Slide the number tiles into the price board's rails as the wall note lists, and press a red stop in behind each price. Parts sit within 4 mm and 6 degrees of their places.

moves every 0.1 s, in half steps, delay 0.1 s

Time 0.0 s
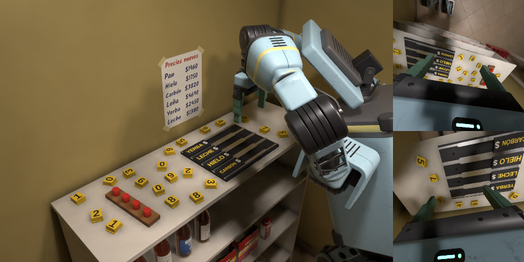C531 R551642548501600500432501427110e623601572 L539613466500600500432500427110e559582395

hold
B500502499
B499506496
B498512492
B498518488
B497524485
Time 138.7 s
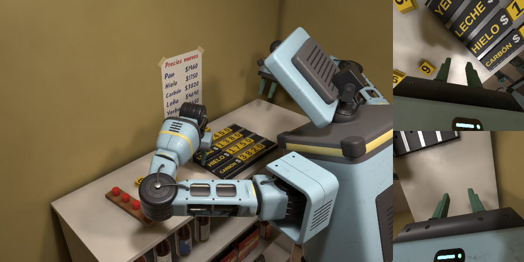C531 R578664602476594476432501573044e652626570 L497675489504598517597501475036e476643408

L416500388488470501500
L416500386488468501500
L418500388488468499500
L420502390488470499500
L423502396490472499500
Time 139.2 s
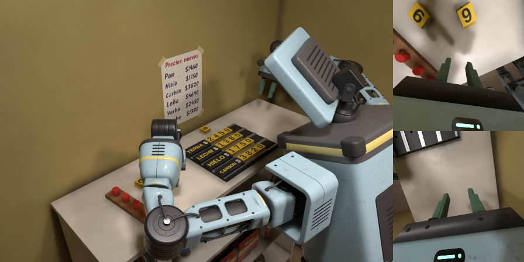C531 R578664602476594476432501573044e652626570 L475675458500600507600500504036e483643381

L440502417492476500500
L459504442494482500500
L479506471494490500500
L492506492
L498504500
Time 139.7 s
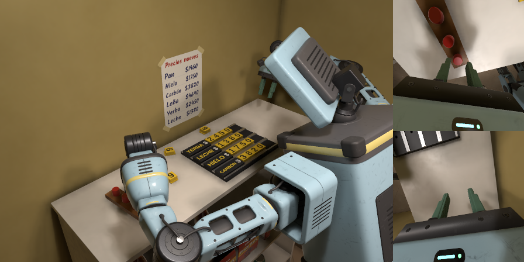C531 R578664602476594476432501573044e652626570 L461676439500600501597499523036e489643370

hold
L500502500
hold
hold
hold
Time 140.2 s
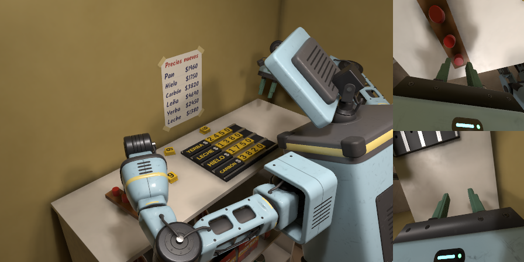C531 R578664602476594476432501573044e652626570 L461677439500600500597500523036e489643370

L500506500
L500512500
L500520500
L502524498
L502520498
L500510500500500500478
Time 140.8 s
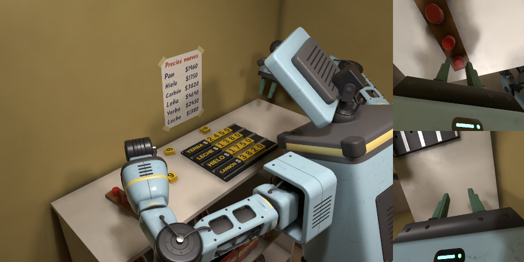C531 R578664602476594476432501573044e652626570 L461681439500600500597500523036e489643369

hold
L500502500
hold
L500498500
L500488500
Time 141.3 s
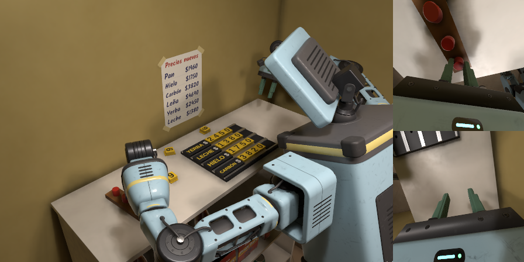C531 R578664602476594476432501573044e652626570 L461682439500600500597500523023e489643368

L504472504
L517454519502506500500
L534444538500514500500
L559462563500520500500
L578484584500524500500e467496562
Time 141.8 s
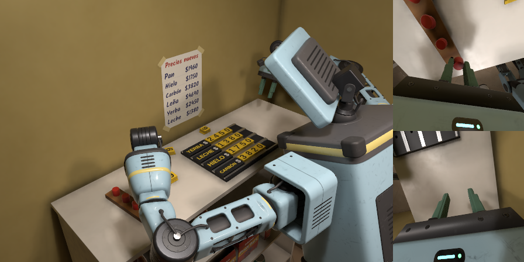C531 R578664602476594476432501573044e652626570 L466672444500600500599500517023e487643372

L587496595500528500500e464492578
L591498599500528500500e465490590
L593502599500528498500e469490605
L593500599500528498500
L591502597500528500500
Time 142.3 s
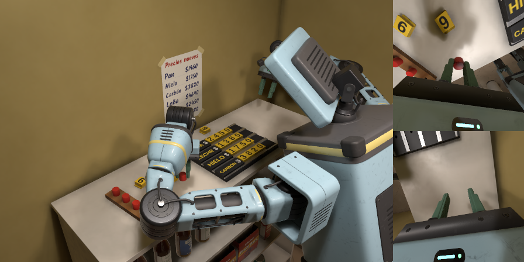C531 R578664602476594476432501573044e652626570 L490671470500600500600500491023e478641395

L593500599502528500500
L593500601502528498500e504476624
L591500599500528498500e514468621
L593498599502528500500e526474625
L593500597502528500500e536486624
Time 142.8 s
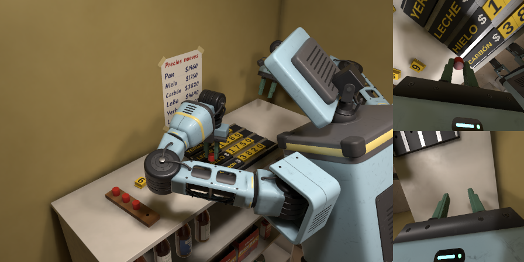C531 R578664602476594476432501573044e652626570 L515671497500600500594500465023e477636429

L591500599502528500500e548490625
L591502599500528498500e556492617
L591502599500528498500
L591498599502528500500
L589500597502528500500
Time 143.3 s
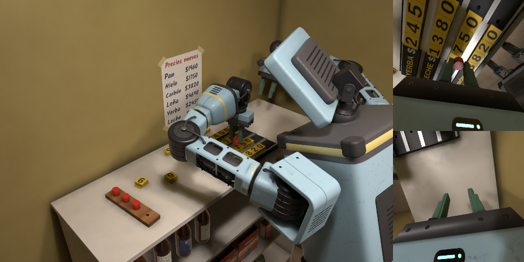C531 R578664602476594476432501573044e652626570 L540671524500600499581499442023e490633462

L583504590502526500500
L564512571502520500500
L544520548502516500500
L519524525
L505524510
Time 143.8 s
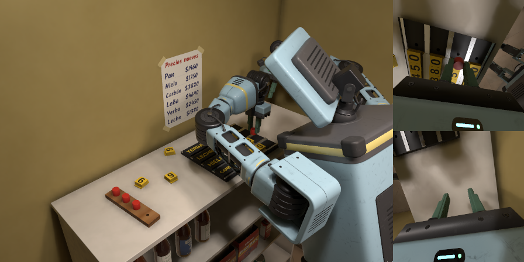C531 R579664602476594476432501573044e652626570 L558674542500600500568500427023e510633482

L500518502
L500512500
hold
hold
hold
L498506498500502500500
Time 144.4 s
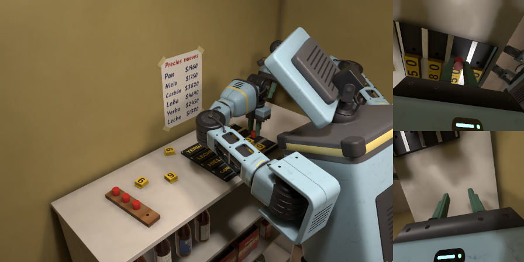C531 R578664602476594476432501573044e652626570 L558678543500600500568500427023e511635483

L496510498
L496514498
L498516500
L500516500
L500514500
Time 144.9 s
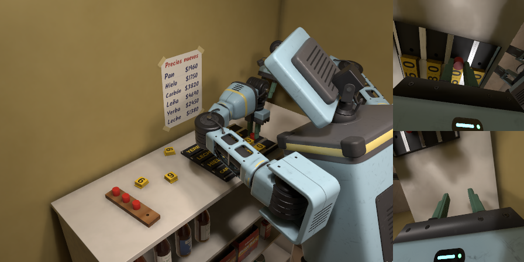C531 R578664602476594476432501573044e652626570 L557681543500600500568500427023e510637482

L500514500
L500516500
L500518500
L500524500
L500528500
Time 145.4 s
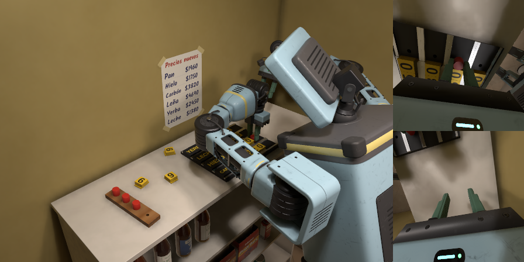C531 R579664602476594476432501573044e652626570 L557683543500600501568501427023e510638482

L500530500
hold
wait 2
L498520500
L498512500
L498506500
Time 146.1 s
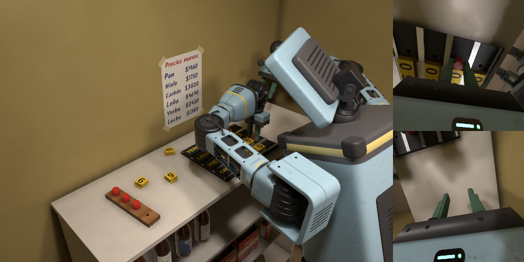C531 R579665602476594476432501573044e652627570 L557683543500600501568501427023e509638482

L500502500
L500498500
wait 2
L498498500500500502513
hold
L500498500498500500500
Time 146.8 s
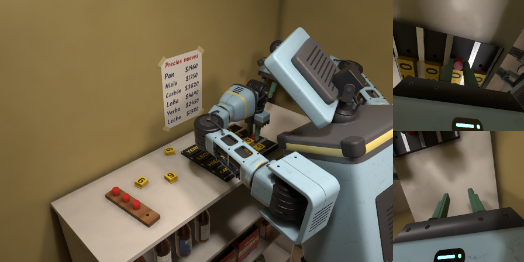C531 R578664602476594476432501573044e652626570 L557683543499600501568501427027e509638482

hold
hold
hold
L498486498
L494472496500498500500
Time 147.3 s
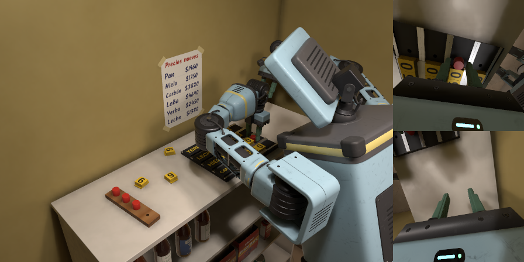C531 R578664602476594476432501573044e652626570 L557683543499600500568501427036e510638482

L481468483500492500500
L464472466500484500500
L437482443500476500500
L414494423500470500500
L400502413498466500500
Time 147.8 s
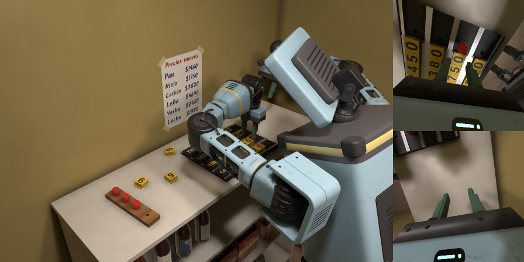C531 R579664602476594476432501573044e652626570 L549676535499600501576501434036e502635475

L400502411498464500500e423504398
L401500409498464500500e432500390
L401500409500466500500e440504383
L399502409500466500500e450508379
L400502411498466500500e462510382
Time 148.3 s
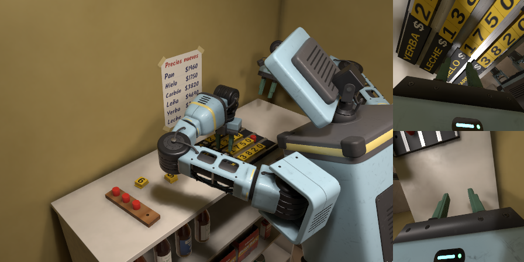C531 R578664602476594476432501573044e652626570 L522676511499600501593501462036e482636447

L400500411498464500500e472508378
L399500409498464500500
L399500409500466500500
L400500411500466500500
L400500411498464500500
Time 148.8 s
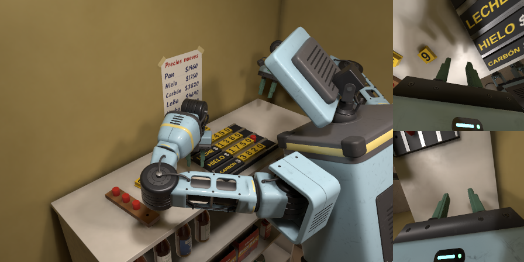C531 R578664602476594476432501573044e652626570 L495676486500600501600500494036e475639413

L400500411498466500500
L398500411500466500500
L398500411500466502500
L400500413498466502500
L408502417498466502500
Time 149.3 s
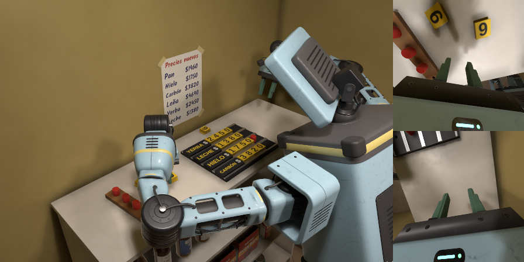C531 R578664602476594476432501573044e652626570 L468676462500600501596500527036e480642388

L429502436500472500500
L450502455500480500500
L473504479500490502500
L490506493
hold
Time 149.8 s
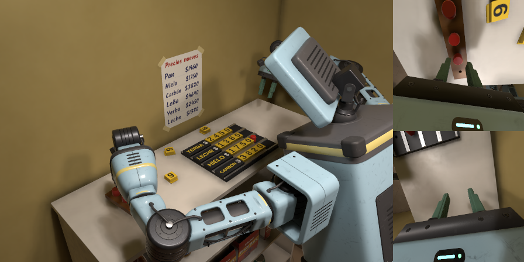C531 R578664602476594476432501573044e652626570 L451676447500600501588500547036e483643379

hold
hold
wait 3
L502500502
hold
L500500500
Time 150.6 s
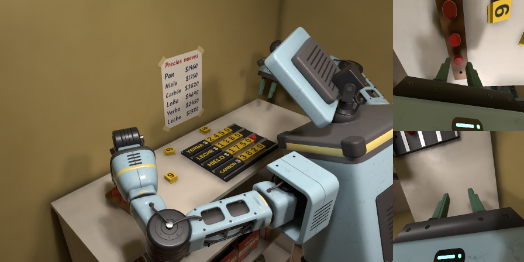C531 R578664602476594476432501573044e652626570 L451677447499600500588500547036e483643379

hold
hold
L500506500
L502514500
L502522500
L500524500
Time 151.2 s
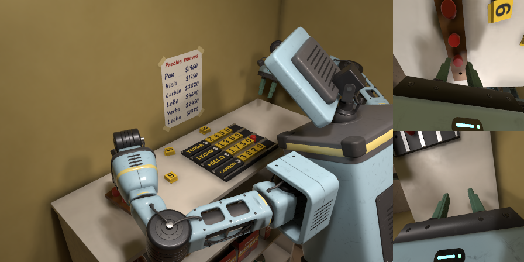C531 R578664602476594476432501573044e652626570 L452679447500600500588500547036e483643379

L500518500
L500510500500498498478
hold
L500500500500500500500
L500500500
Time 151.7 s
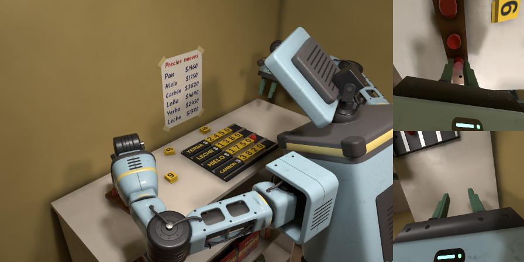C531 R578664602476594476432501573044e652626570 L451682447500600500588500548023e484644378

L500498500
L502486500
L506472504500502500500
L521454515500508500500
L540446532500516500500
L569462552500524500500e486486531
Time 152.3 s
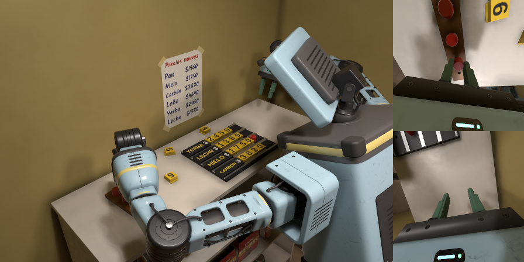C531 R578664602476594476432501573044e652626570 L453676448500600500589500546023e483643380

L593484569498530500500e482486543
L606496578500534498500e481488555
L608502580500534498500e481488561
L610498580500536498500e482484577
L610502580500536498500
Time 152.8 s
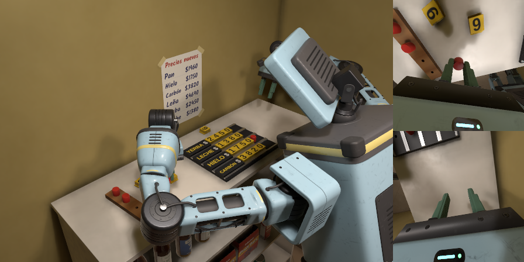C531 R578664602476594476432501573044e652626570 L477671466499600500598501519023e479639392

L610502582500534498500
L612502582500534498500
L612498582502536500500e502484618
L610500580502534500500e512484621
L610500580500534498500e522486623
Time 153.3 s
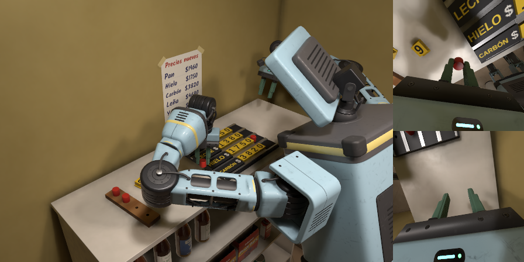C531 R578664602476594476432501573044e652626570 L507671488500600500599500486023e476636420

L608498582502534498500e534484622
L608500580502534500500e544488620
L608500580502534500500e556488619
L610500580500536498500
L608500580500536498500
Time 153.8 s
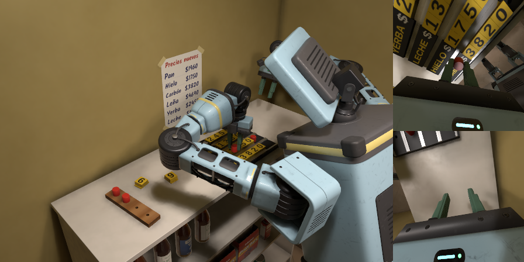C531 R578664602476594476432501573044e652626570 L537671510500600500589500455023e486632454

L606502580502534500500
L600506573502532500500
L579512558502528500500
L554520541502520498500
L527526521502510498500
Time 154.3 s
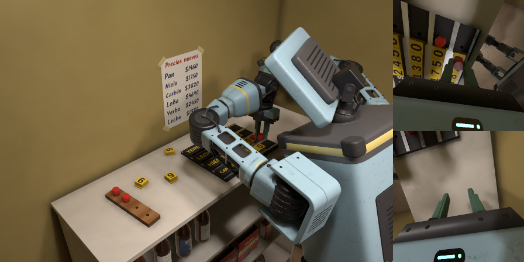C531 R579664602476594476432501573044e652626570 L564672529499600500572500430023e507632479

L508528506500504500500
L500520502
L500512500
hold
hold
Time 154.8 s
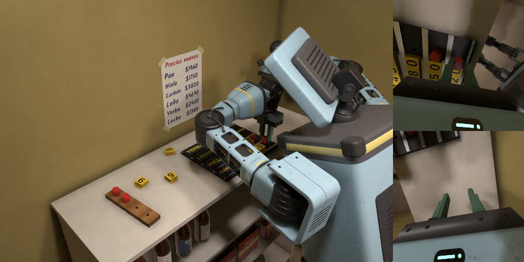C531 R578664602476594476432501573044e652626570 L568678532500600500568500427023e510635482

hold
hold
L498502500
L498506498
L498512498
L498516500
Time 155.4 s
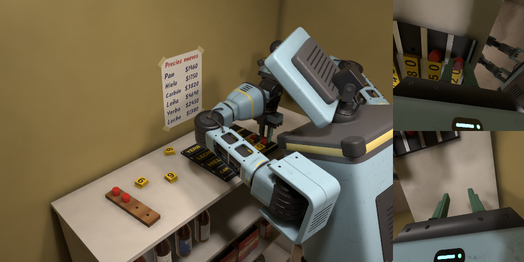C531 R578664602476594476432501573044e652626570 L567679532500600500568500427023e510635482

L500516500
L500514500
L500514500
L500516500
L500518500
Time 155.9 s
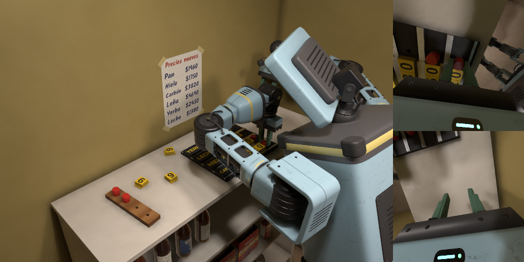C531 R578664602476594476432501573044e652626570 L567683532500600500568500427023e509637482

L500524500
L498524500500500500500
L498526500
hold
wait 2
L498518500
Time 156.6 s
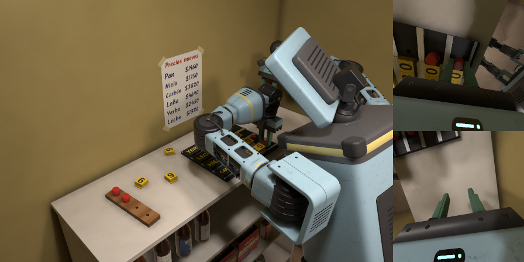C531 R579664602476594476432501573044e652626570 L567683532500600501568501427023e509638482

L500512500
L500506500
L500500500
hold
L500498500
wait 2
